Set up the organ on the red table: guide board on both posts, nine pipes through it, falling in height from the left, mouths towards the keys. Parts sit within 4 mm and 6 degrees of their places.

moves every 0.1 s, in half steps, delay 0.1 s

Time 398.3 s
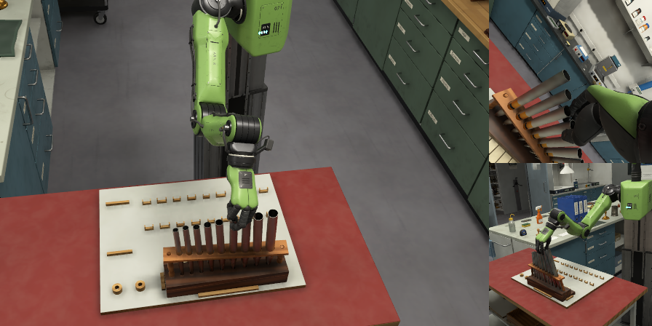C543 R511747466472595491532500405013t515529625i525557626m507559625r490540560e492739549

R505498511499492504500
R504498509499492504500
R504498507499494504500
R502498508499496502500
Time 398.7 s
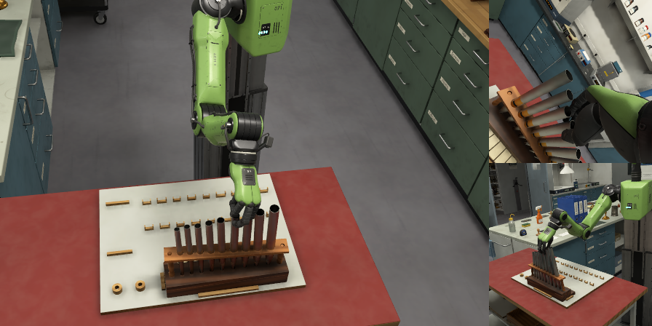C543 R512747468469594487537500407013t515529625i525557626m507559625r490540560e492741551

R501498506499496502500
R501500504
R501500504500498502500
hold
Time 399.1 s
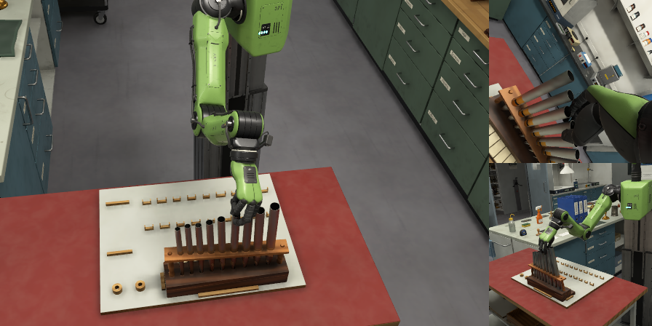C543 R512747469468594485540500408013t515529625i525557626m507559625r490540560e492742552

R500498502
hold
R500498500
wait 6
R500498502500502500500
R503498503501504498500
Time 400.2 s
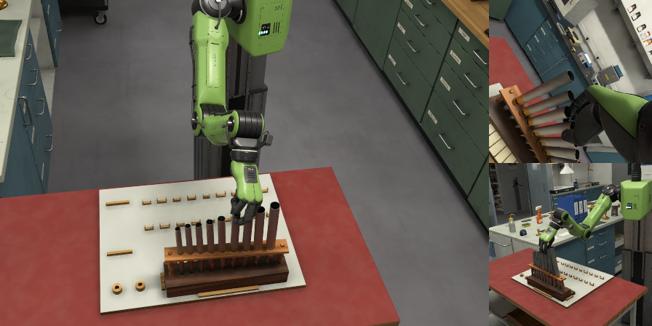C543 R512747469467593486541500409013t515529625i525557626m507559625r490540560e492742552

R505498503503506495500
R505500505503506495500
R505500505502508493500
R505500505502508493500
